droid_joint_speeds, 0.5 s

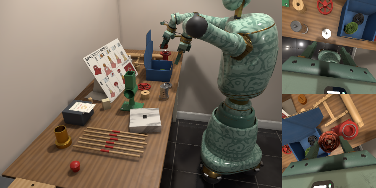R joints 107 30 -84 104 113 -117 122, 564 -122 189, 37 -8 -92, -19 -98 1, 64. L joints 138 42 -111 135 120 -89 118, 419 153 190, 30 1 -96, 2 -100 0, 77. Torso joints 237. Base. Camera 245 1372 659, 28 -82 -50, -95 -31 -3

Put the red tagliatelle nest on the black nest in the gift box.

[-0.02, -0.35, 0.05, -0.09, -0.05, 0.08, -0.25, 0.43, 0.00, 0.00, 0.00, 0.00, 0.00, 0.00, 0.00, 0.30, 0.000, 0.000, 0.000, 0.000]
